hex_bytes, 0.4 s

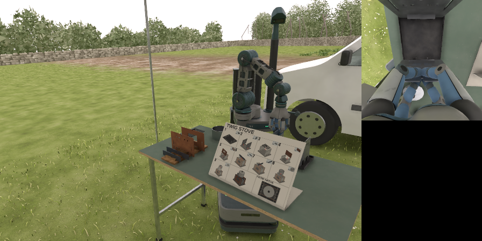R 560 544 1308, 0 100 0, -100 0 1, 2, tips 0 -10 155, 10 0 155, 0 11 156, -11 0 156. Base. Camera 1479, -2 32 95, 100 5 0

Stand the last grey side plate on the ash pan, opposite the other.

8008068AB7F77F2801FFF800800800800800800800800800800800800800800800
